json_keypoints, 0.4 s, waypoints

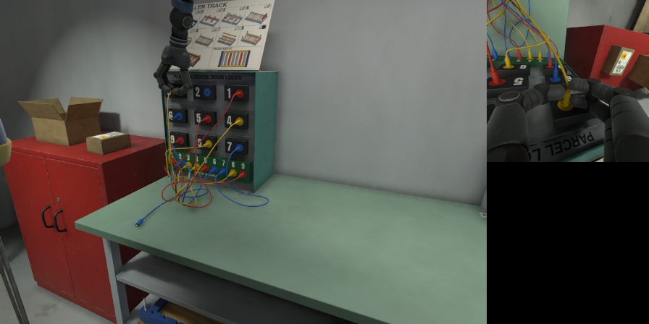R 855 106 382, 14 34 -93, -7 94 33, 6, tips 0 -16 158, 15 11 159, -15 14 159. Base. Camera -42 -608 464, 86 40 -31, 42 -91 1
{"arm": {"points": [837.3, 64.8, 493.3, 855.4, 93.7, 377.5, 853.7, 117.8, 386.1], "thumb": [0.0, -15.6, 157.8], "index": [15.2, 11.3, 158.5], "middle": [-15.2, 13.7, 159.3]}, "base": [0.0, 0.0, 0.000]}

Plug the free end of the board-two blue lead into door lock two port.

{"arm": {"points": [833.8, 63.8, 498.2, 851.6, 84.2, 379.3, 848.4, 124.6, 393.6], "thumb": [0.0, -23.7, 158.4], "index": [15.2, 22.1, 159.5], "middle": [-15.2, 22.3, 159.8]}, "base": [-0.2, 0.0, 0.000]}
